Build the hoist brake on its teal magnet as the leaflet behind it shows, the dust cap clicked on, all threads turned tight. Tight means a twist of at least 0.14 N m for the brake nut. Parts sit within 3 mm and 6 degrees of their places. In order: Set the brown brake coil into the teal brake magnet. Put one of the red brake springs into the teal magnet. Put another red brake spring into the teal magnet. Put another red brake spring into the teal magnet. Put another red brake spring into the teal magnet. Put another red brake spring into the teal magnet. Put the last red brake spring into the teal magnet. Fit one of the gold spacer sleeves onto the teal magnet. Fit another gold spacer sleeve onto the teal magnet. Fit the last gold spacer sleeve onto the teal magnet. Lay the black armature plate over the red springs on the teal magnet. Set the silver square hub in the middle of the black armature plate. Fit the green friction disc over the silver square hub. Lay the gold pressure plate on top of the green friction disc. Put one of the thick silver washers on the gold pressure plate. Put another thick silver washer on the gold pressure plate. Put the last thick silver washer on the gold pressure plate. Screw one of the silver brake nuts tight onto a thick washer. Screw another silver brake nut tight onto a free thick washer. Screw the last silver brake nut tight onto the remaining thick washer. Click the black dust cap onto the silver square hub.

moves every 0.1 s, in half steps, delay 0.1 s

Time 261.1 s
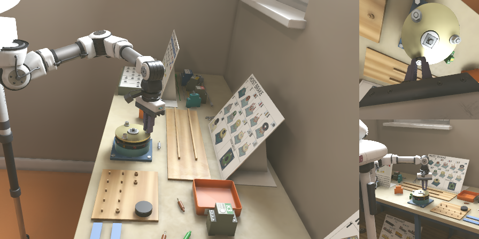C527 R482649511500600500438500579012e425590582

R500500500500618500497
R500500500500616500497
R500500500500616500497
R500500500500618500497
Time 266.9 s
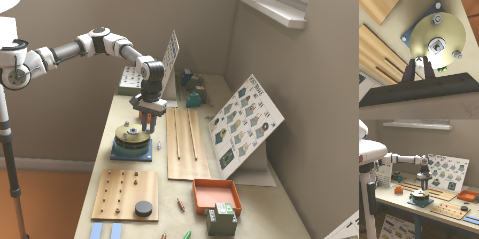C527 R482650511500600500406500534021e424588581

R500500500500498500500
R500500500500500500488
hold
hold
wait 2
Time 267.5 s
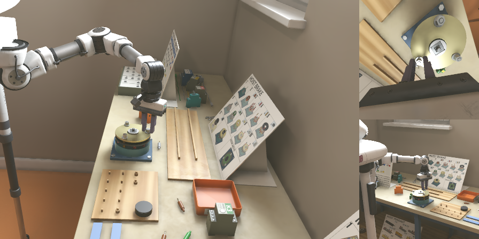C527 R482650511500600500405500532015e424587581

hold
R500500500500506500500
R500500500500528500496
R500500500500556500500e503518503
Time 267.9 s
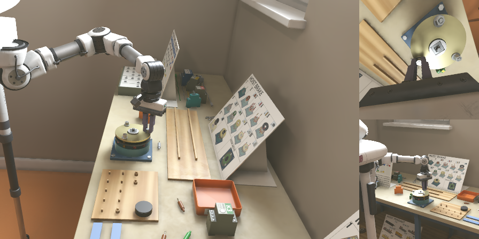C527 R482650511500600500406500535012e424588581

R500500500500586500500
R500500500500606500500
R500500500500614500500
R500500500500616500500
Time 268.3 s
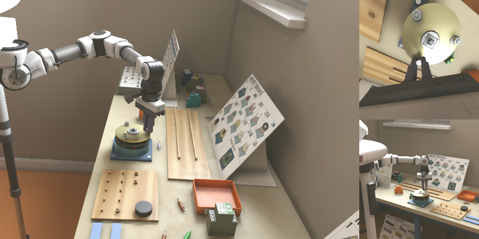C527 R482650511500600500445500584012e425592582

R500500500500616500500
R500500500500618500500
R500500500500618500500
R500500500500618500500
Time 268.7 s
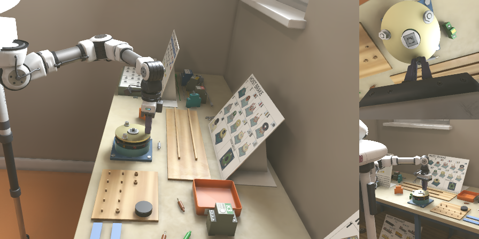C527 R482650511500600500514500599012e425595582

R500500500500616500500
R500500500500618500500
R500500500500618500500
R500500500500618500500e505520498
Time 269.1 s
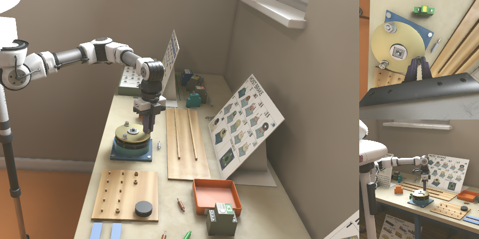C527 R482650511500600500588500547012e426599582

R500500500500616500500
R500500500500616500500
R500500500500618500500
R500500500500614500500
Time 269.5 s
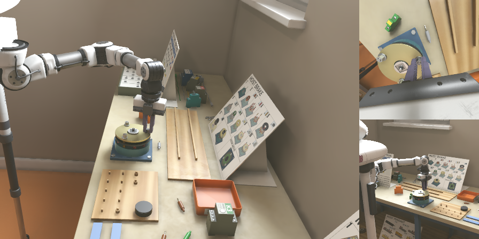C527 R482650511500600500594500467012e427602582

R500500500500598500500
R500500500500578500500
R500500500500546500500
hold
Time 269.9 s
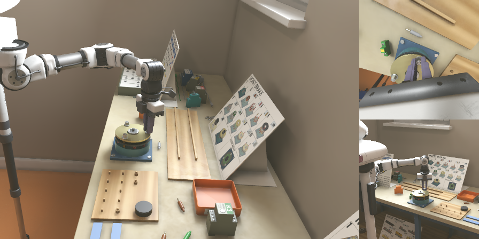C527 R482650511500600500556500417012e427603582

hold
hold
R500500500500522500500
R500500500500544500500
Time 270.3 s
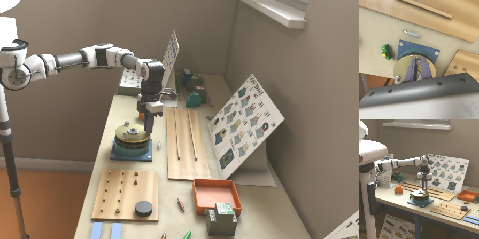C527 R482650511500600500552500415012e427603582

R500500500500566500500
R500500500500578500500
R500500500500576500500
R500500500500562500500
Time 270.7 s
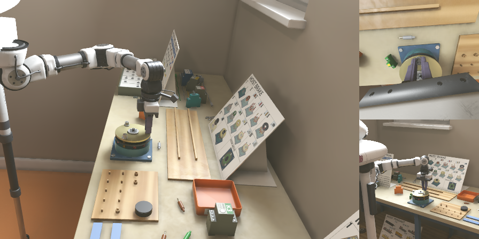C527 R482650511500600500508500400012e427604582

R500500500500536500500
R500500500500516500500
hold
hold
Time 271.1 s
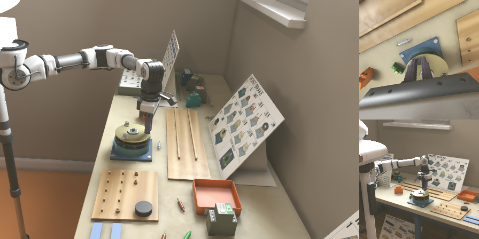C527 R482650511500600500487500401013e427604582

R500500500500502500510
R500500500500502500508
hold
hold
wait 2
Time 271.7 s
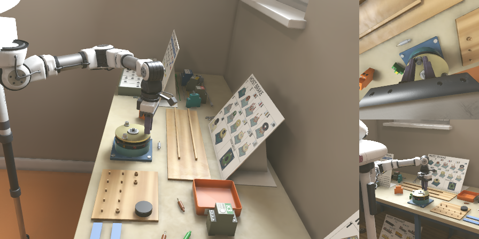C527 R482650511500600500486500401021e427604582

R500498500
R500480500
R501462492e500466494
R503452462500498500500e511446474
R504458428500496500540
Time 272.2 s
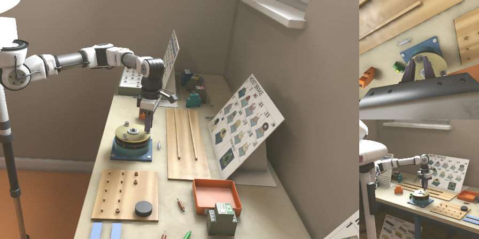C527 R483645510500600500486500401021e428598580

R508474399500496500540
R508490388500496500540
R508498384500496500538
R508500384
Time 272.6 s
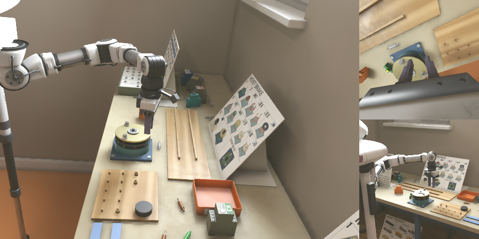C527 R484640493500600500489500401039e435595568

R509502385501498498500
R509502385499496497500
R509500386
R507500386500496500500
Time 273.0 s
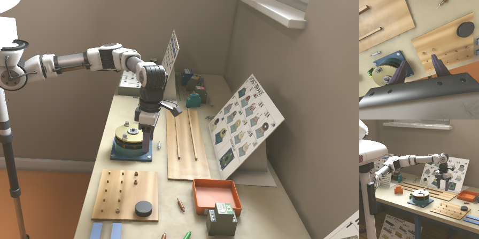C527 R485640469500600500491500400062e442594548

R508504384
R509512386500498500500
R508528393498498499500
R509548402498496499500
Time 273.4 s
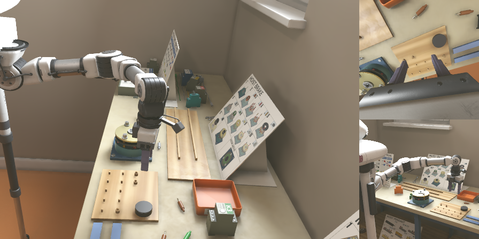C527 R487641445500600500493500400062e445594524

R506574424
R504588450499496497500
R504580476
R501556492
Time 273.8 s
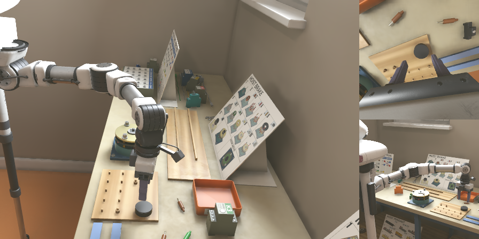C527 R488657428500600500496500400062e444603507

R501528498
hold
hold
hold
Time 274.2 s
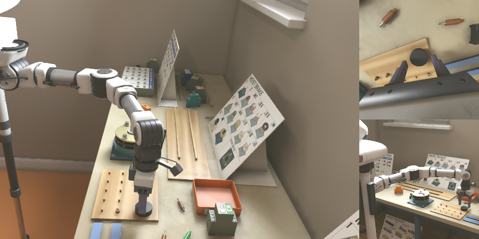C527 R488662428501600500496500400062e444605508

R501512503
R501526503499500502500
R500530500
R500524500
hold
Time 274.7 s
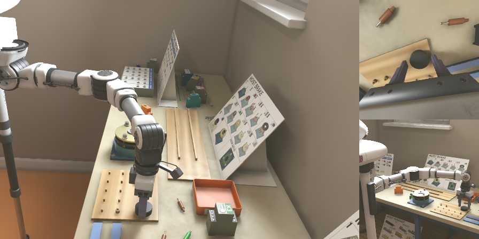C527 R488666428500600499496499400062e444607508

R500504500
hold
R500500500500500500482
hold
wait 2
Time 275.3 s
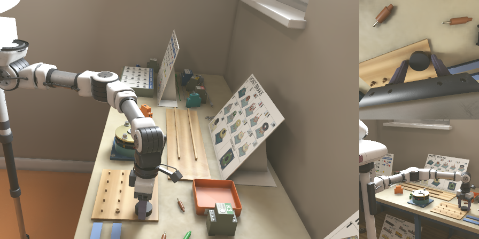C527 R488668428500600499496499400062e444608508

hold
hold
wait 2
R500490500500500500494
R500472500
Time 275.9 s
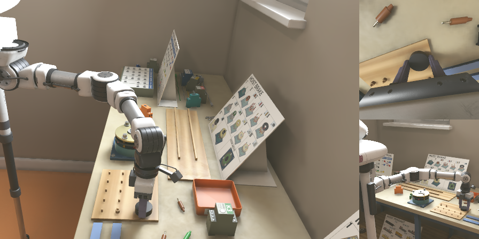C527 R488668428500600499496499400049e444607508

R500444506
R496416516502498501500
R492404536500496500500
R486408559500496500500
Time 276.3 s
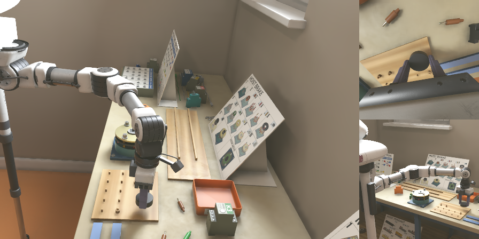C527 R487654430500600500497500400049e444600511

R480426583500496500500
R477446597502496501500
R475468607501496503500
R474486613501496503500
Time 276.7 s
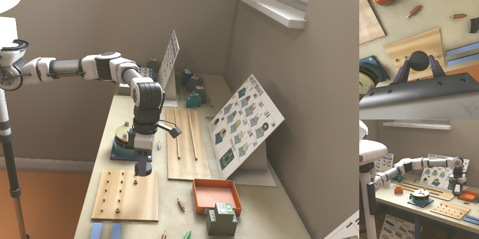C527 R483640447501600500500500400049e444593532

R473494617499496502500
R473498617500496500500
R471500616500496500500
R472502614501496503500
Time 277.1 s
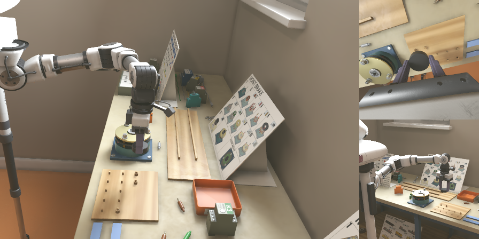C527 R478639471501600499503499400049e439592556

R473502615501496503500
R473502615
R473504615500496500500e444514596
R474506613e440516590
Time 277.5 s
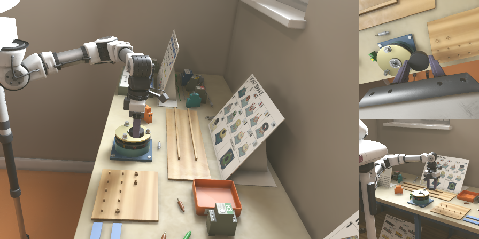C527 R473639491500600500505500400049e432593572

R479516591501496503500e448516572
R486526555e470518541
R493528521
R500516506
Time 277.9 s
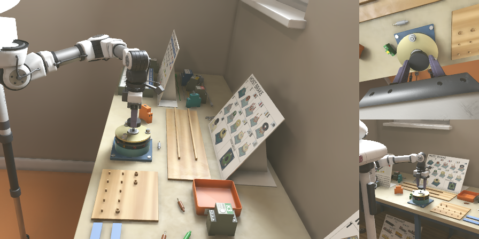C527 R469642510500600499508499400049e422596586

hold
R500500500
hold
R501504498
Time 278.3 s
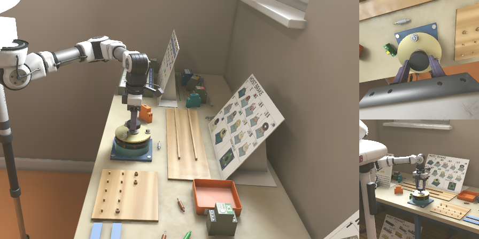C527 R469644511499600500508500400049e422597587

R500512500
R500518500
R500518500
R501514498
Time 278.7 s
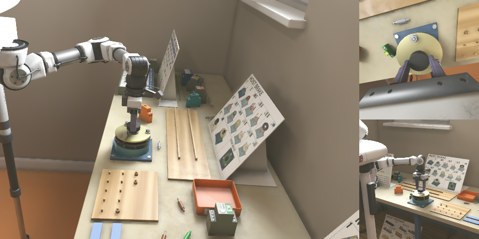C527 R469647511499600500507500400049e422599587

R500512500
R500512500
R500514500
R500512500
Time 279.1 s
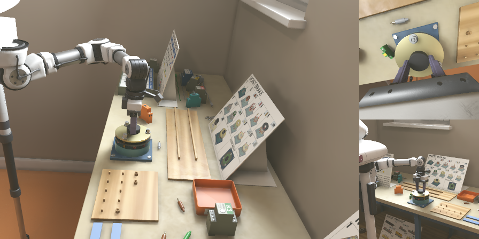C527 R469649510500600500507500400049e422600587

R500514500
R500520500500500500500
R500526500
R500528500
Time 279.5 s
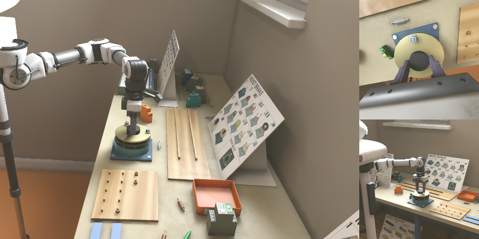C527 R469650510500600499508499400049e422600588

hold
R500528500
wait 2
R500516500
R500506500
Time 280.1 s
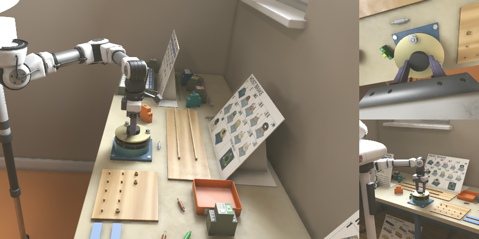C527 R469650510501600500508500400049e422600588

R500502500
R500498500
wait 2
R500498500500500500510
R500498500500500500507
hold
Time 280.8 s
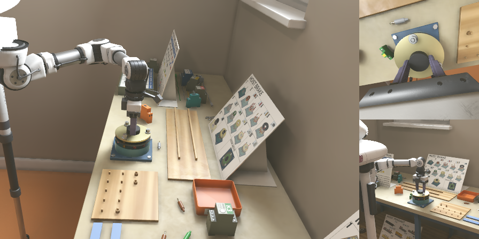C527 R469650510500600499507499400049e422600588

hold
R500490500
R500472500
R500448500
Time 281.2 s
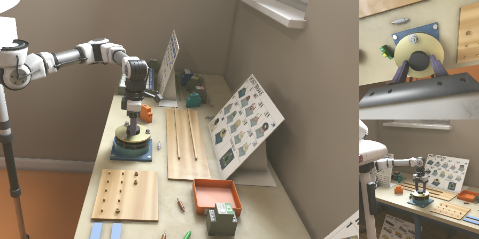C527 R469648510500600500507499400056e422599588

R500426500
R500408500500500500540e492434488
R500396500500500500540e487418484
R500400500500500500540e487428484
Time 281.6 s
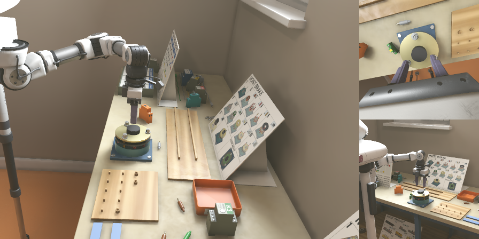C527 R469632511500600500508500400056e420587586

R500418500499500502540
R500448500499500502540
R500476500500500500532
hold
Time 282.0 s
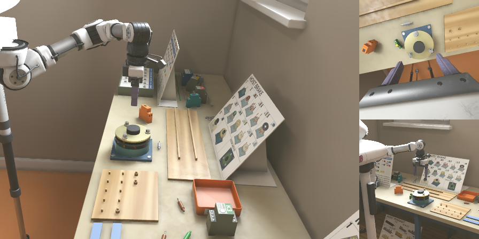C527 R469618511500600499508499400092e419580584

hold
hold
hold
hold
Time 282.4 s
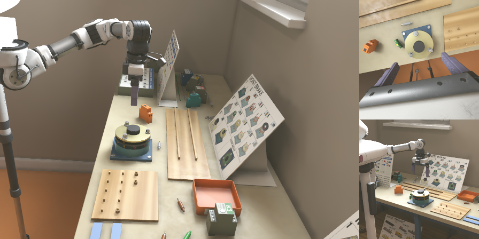C527 R469617511500600499508499400110e419580583

hold
hold
hold
hold
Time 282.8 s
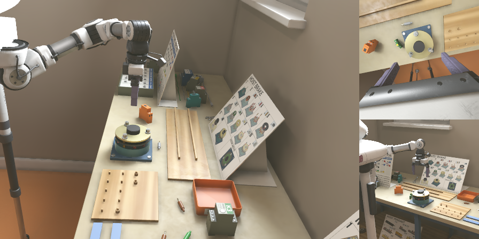C527 R469617511500600499508499400110e419580583

hold
hold
hold
hold
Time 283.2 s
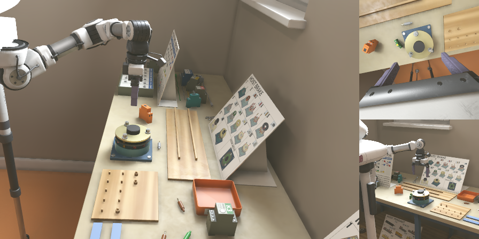C527 R469617511500600499508499400110e419580583

done
